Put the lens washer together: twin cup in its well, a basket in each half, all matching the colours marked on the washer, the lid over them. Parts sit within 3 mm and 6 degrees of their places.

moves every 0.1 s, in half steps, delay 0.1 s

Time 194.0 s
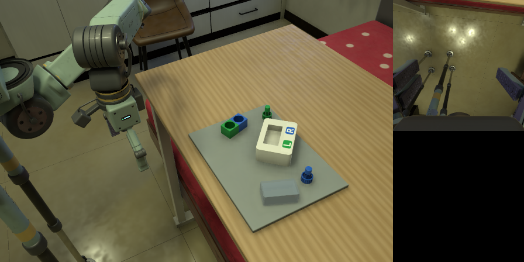C542 R458623382500600500550500413120e451585469

hold
B503497497
B511489490
B520479481
B527471474
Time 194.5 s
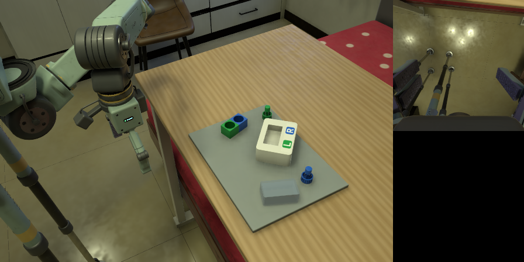C542 R461623379500600499548499412120e455585467

B528469473
B525472476
B518481482
B509491491
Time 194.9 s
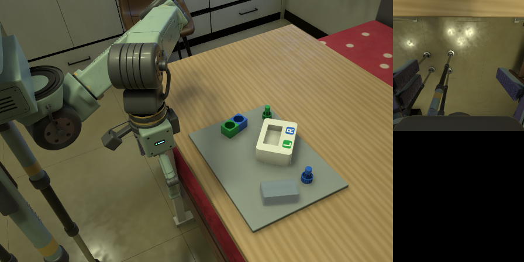C542 R477624364499600500542500409120e476585453

hold
hold
hold
hold
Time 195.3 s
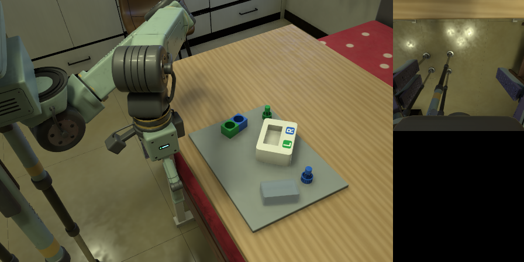C542 R478623363500600500541500409120e480585450

hold
hold
R508500511500498500460
R516500526500496500460
R532500547500492500460
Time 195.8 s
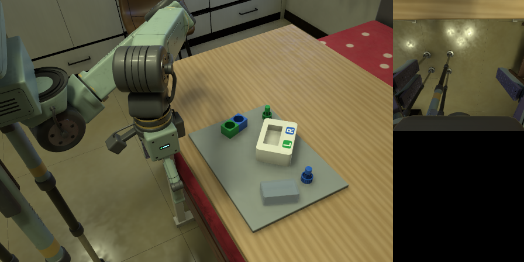C542 R478623363500600500541500409120e480585451

R546500567500490500460e465520559
R557500586500488500460e440500569
R562500595502486500460e438502567
R565500599502484500460e439504559
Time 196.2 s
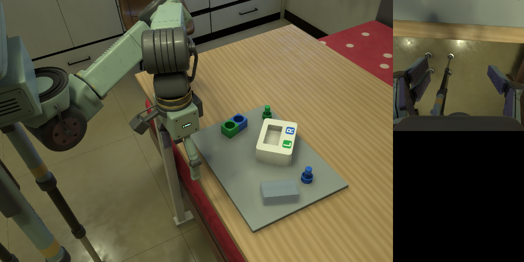C542 R487623377499600499548500412093e472588462

R564500595502484500463e439494549
R565500597502484500500e446494539
R565500599502484498500e455504534
R560508591502486498500e456492526
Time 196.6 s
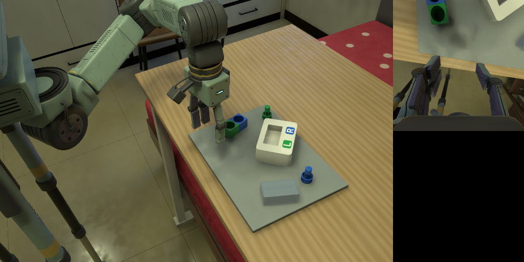C542 R502623398499600500558500418056e459588473

R557516584502488500500e463490518
R543530564502490500500
R530546544502492498500
R516544522
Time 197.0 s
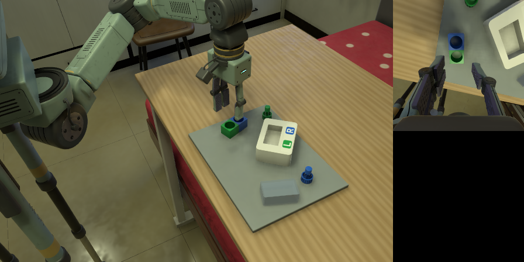C542 R513627416499600500565500424047e452588478

R505530505
R500514500500500500500
hold
R500500500
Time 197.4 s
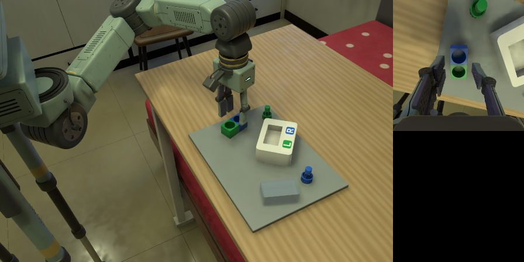C542 R515634419500600500566500425047e452592480

hold
R500502498
R500510498
R499518496
R498522498
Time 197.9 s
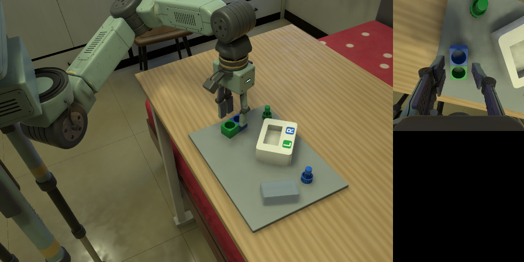C542 R515635419500600500566500425047e452593480

R498522498
R500514500
hold
hold
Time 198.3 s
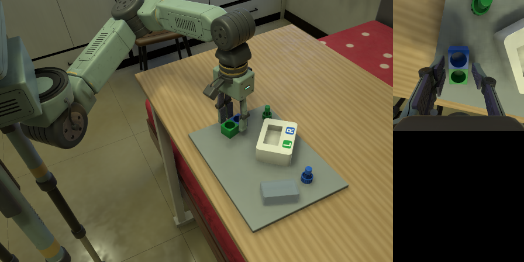C542 R515639418500600500566500425047e452595481

R500498500500500500483
hold
R500500500
hold
hold
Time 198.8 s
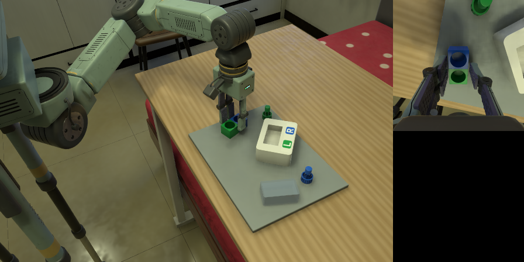C542 R515639418500600500566500425038e452594480

R500500500500500500494
hold
hold
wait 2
R500486500
